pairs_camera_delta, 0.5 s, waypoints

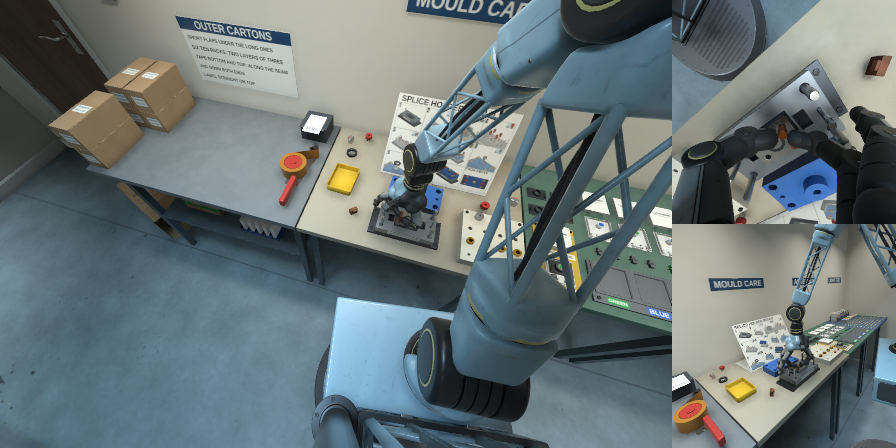R 218 -22 879, 0 51 86, -53 -73 43, 10, tips 0 -19 157, 30 94 176, 0 14 160, -30 97 176. Base. Camera 788, 0 -52 -86

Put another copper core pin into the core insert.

position x=+0 y=-7 z=-12 rotation rx=+0.1 ry=+0.0 rz=+0.0 grip=+7 thumb thumb_x=+0 thumb_y=-3 thumb_z=+1 index index_x=+0 index_y=+27 index_z=-15 middle middle_x=+0 middle_y=+5 middle_z=+0 ring ring_x=+0 ring_y=+20 ring_z=-12 | base forward=+0 left=+0 turn_left=+0.0
